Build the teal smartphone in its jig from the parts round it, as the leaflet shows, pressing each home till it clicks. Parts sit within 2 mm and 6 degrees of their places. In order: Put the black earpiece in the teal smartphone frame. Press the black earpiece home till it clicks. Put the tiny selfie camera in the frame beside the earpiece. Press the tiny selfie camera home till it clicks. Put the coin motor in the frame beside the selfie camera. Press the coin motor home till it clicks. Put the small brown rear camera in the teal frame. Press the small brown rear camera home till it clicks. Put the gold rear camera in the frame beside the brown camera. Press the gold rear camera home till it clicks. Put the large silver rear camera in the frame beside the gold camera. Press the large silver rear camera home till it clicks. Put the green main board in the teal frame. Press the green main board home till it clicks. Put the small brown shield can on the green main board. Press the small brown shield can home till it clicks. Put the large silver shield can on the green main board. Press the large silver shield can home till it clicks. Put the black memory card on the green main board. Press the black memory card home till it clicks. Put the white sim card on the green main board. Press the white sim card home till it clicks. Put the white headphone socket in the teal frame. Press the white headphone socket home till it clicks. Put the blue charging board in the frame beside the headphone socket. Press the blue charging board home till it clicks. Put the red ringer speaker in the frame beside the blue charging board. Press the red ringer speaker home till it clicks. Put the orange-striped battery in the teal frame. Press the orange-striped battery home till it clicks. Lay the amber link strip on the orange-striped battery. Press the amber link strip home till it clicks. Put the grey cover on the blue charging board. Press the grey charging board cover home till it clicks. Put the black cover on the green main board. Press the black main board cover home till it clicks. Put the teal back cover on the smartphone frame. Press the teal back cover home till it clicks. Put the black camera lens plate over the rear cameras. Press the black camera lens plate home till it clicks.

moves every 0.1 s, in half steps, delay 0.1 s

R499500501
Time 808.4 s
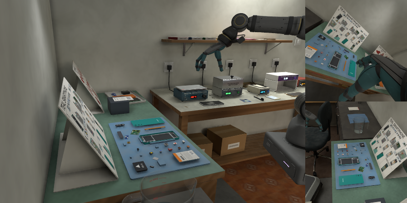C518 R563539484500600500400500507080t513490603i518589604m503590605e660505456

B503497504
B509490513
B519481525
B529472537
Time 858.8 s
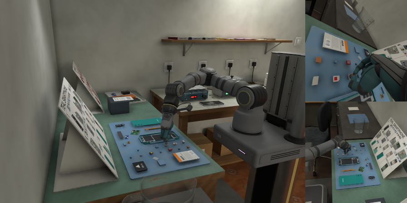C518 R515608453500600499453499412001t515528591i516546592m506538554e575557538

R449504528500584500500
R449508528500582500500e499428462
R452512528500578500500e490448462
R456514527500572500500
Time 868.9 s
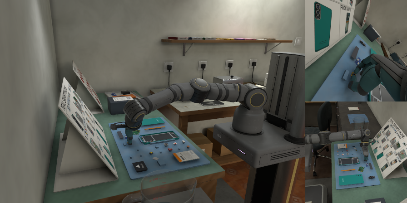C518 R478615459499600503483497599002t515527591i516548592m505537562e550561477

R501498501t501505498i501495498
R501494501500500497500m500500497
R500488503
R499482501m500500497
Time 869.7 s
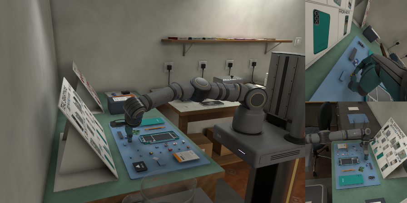C518 R478611459500600503483497598002t515527591i516547592m505537556e550559476

R521490501499452501500e503452588
R528492503497436500500e510444603
R534492503497426500500e519446609
R534492503499422499500e527448600
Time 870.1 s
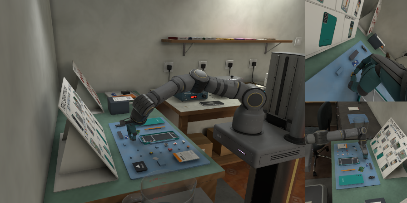C518 R481610459499600502458497591002t515527591i516547592m505537554e550553487

R535494501499422499500e533454595
R535498501499422499500e537462588
R535500501499422499500e540468585
R535502501497422497500e541476581
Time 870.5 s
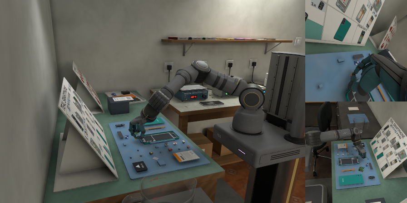C518 R486609460498600501424498565002t515527591i516547592m505537554e555545503

R534504503497422497500e543482579
R534506503499422499500e544490575
R534506503499422499500e544496572
R534508503499422499500e543504568
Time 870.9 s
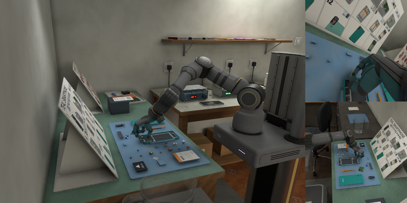C518 R492610460499600500403499526002t515527591i516547592m505537554e561541515

R533508501499426499500e538508561
R527508501499432499500e533512549
R521508501499448499500e526514540
R516506501499462499500
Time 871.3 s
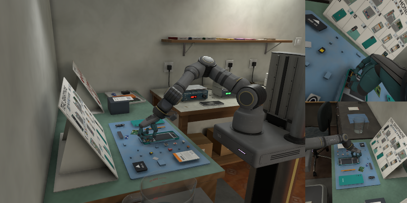C518 R497611460500600500401500486002t515527591i516547592m505537554e568542525

R508504500500478500500
hold
R500500500500496500500
hold
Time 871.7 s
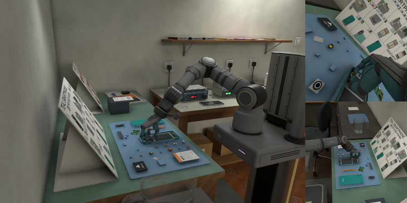C518 R498612460500600500404500473002t515527591i516547592m505537554e570544529

hold
hold
R500504500
R501508501
R501510501
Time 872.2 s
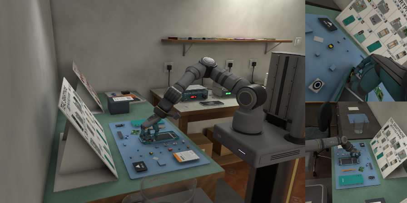C518 R498612460500600500404500473002t515527591i516547592m505537554e570544529

R500508500
R500506500
hold
hold
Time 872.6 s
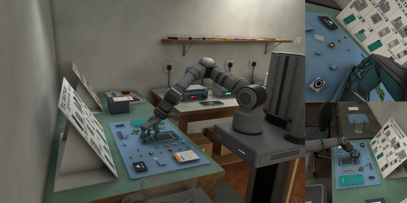C518 R498613460500600500404500473002t515527590i516547593m505537554e570544529

R500500500
hold
hold
Rt500502499i500497498
Rt500501500i500499500
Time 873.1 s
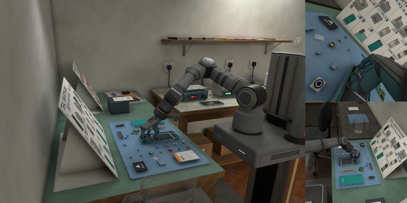C518 R498614460500600500404500473002t515527590i516547593m505537554e570544529

Rt500499500i500501500
Rt500498500i500502500
Rt500497500i500503500
Rt500496500i500503500
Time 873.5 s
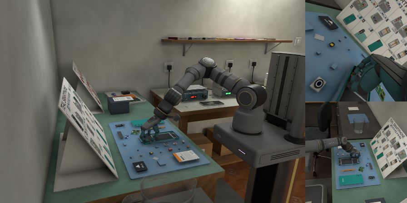C518 R498614460500600500404500473003t515527590i515548593m505537554e570544529

Rt500496500
hold
R500494500t500499500
R500482500
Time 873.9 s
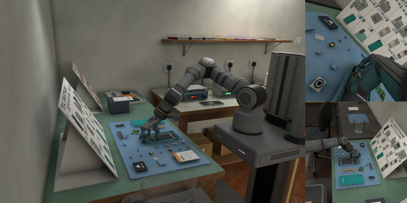C518 R498614460500600500404500473008t515523590i515551593m505537554e570544529

R504476504500498497500t500501500i500502499m500500502
R511478511503494494500t500503500m500499504
R517486517503492492500i499501499m500500505
R518492516503492492500m500500505
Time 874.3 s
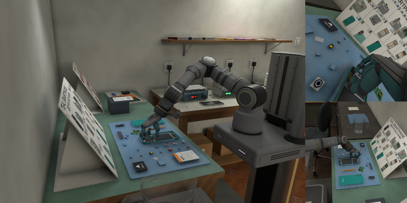C518 R499611461501600500404501472008t515524590i515552592m505537556e571543529

R514496511501492493500m500500504
Rm500500502
Rm500500502
R501500501
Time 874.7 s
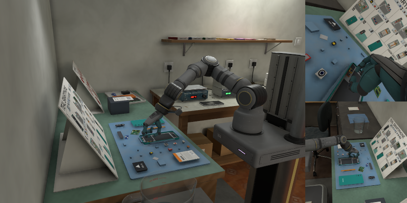C518 R502610463505600501405505468006t515526590i515553592m505536561e573542531

hold
hold
R497502497500502503500t500502500i501497500
R493504493499506507500t500504500i501495500
R486508489497508511500
